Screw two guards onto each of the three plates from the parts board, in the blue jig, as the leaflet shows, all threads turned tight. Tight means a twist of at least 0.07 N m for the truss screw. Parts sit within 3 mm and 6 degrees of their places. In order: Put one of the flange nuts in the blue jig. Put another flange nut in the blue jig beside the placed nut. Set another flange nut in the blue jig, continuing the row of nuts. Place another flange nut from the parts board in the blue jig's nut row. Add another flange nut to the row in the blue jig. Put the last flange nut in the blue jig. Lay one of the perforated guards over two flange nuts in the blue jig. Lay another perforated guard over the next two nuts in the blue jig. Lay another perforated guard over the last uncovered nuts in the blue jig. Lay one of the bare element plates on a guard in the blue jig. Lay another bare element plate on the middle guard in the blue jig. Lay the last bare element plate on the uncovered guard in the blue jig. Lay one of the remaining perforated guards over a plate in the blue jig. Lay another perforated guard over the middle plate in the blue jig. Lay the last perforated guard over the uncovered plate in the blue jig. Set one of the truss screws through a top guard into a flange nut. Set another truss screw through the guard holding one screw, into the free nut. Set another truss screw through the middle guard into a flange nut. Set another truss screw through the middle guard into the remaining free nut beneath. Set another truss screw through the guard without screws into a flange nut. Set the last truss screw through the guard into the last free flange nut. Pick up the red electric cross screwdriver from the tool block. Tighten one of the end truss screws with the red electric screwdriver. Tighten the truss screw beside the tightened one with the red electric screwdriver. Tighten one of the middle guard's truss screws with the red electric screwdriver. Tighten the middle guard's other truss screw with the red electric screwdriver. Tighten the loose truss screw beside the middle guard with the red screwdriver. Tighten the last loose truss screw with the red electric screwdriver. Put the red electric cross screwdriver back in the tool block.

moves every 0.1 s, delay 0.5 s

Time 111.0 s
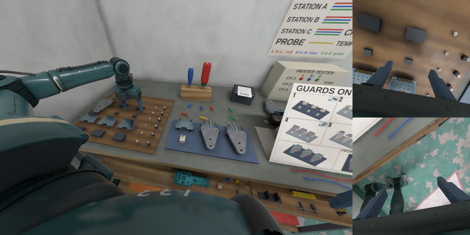C543 R607589258500600500587500451110e627547186 L439599371500600500598500479079e392542311 E529543

L452500519
L453501519500501501500
L455502519e511499515
L464507515e511499514
L480514509
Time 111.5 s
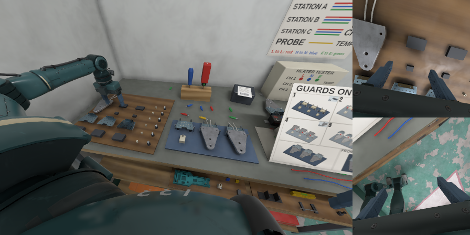C543 R607589258500600500587500451110e627547186 L412599382500600500598500478079e391542310 E529543

L493514504
L498507502
hold
hold
L501500500
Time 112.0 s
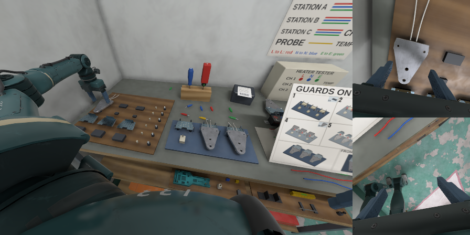C543 R607590258500600500587500451110e627547186 L391603390501600500597499478079e396542316 E529543

L501502500
L500506501
L500509501
L500510500
L500508500
